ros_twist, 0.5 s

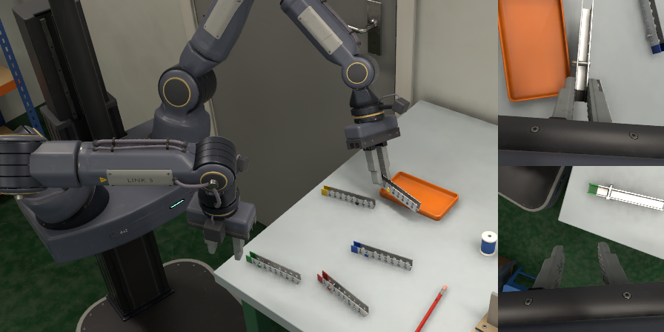R 498 7 101, -15 3 -99, 81 58 -11, 40. L 503 390 59, 46 -18 -87, 1 -98 21, 14. Camera 1279 -368 945, -69 40 -61, 57 81 -12

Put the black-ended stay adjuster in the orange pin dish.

right_twist: {linear: {x: -0.001, y: -0.001, z: 0.001}, angular: {x: 0.00, y: 0.00, z: 0.00}}
right_gripper: {position: 0.040}
left_twist: {linear: {x: 0.009, y: 0.088, z: -0.025}, angular: {x: 0.02, y: -0.15, z: 0.38}}
left_gripper: {position: 0.000}
